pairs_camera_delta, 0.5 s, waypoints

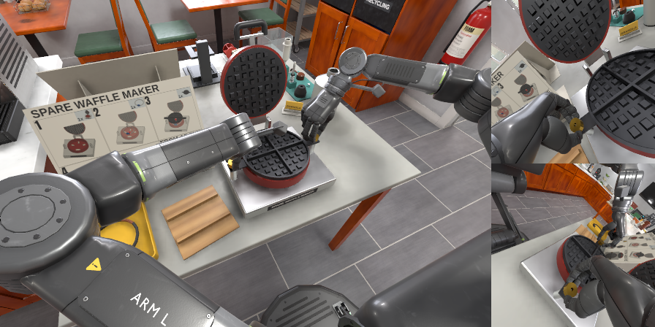R 218 -86 718, 1 64 77, -78 49 -39, 19, tips 14 28 124, 24 63 125, 5 63 125, -10 40 62, -21 39 56. L -37 -3 647, 0 65 76, 36 71 -60, 20, tips 15 -29 124, 24 -65 125, 6 -64 125, -10 -40 61, -21 -39 55. Base. Camera 1394, 0 -64 -77

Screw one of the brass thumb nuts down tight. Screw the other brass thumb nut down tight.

R: position x=+0 y=-2 z=-1 rotation rx=+0.3 ry=+29.3 rz=+36.5 grip=-15 thumb thumb_x=+4 thumb_y=+20 thumb_z=-6 index index_x=-1 index_y=-10 index_z=-3 middle middle_x=+0 middle_y=-11 middle_z=-4 ring ring_x=+0 ring_y=+0 ring_z=-4 little little_x=+0 little_y=+0 little_z=-3 | L: position x=+0 y=-1 z=+0 rotation rx=+0.1 ry=+30.0 rz=+35.6 grip=-15 thumb thumb_x=+2 thumb_y=-19 thumb_z=-6 index index_x=-2 index_y=+11 index_z=-3 middle middle_x=+0 middle_y=+8 middle_z=-3 ring ring_x=+0 ring_y=-1 ring_z=-4 little little_x=+0 little_y=-1 little_z=-4 | base forward=+0 left=+0 turn_left=+0.0
